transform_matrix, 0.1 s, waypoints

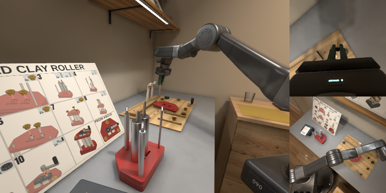R 250 -786 117, 10 -25 -96, -92 -39 0, 12. Base. Camera 561 150 291, -20 -94 -28, -98 19 4
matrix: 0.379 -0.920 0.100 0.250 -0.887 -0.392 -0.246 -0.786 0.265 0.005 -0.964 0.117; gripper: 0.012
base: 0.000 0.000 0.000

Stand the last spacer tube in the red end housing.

matrix: 0.381 -0.919 0.098 0.250 -0.888 -0.393 -0.238 -0.786 0.258 0.003 -0.966 0.126; gripper: 0.000
base: 0.000 0.000 0.001
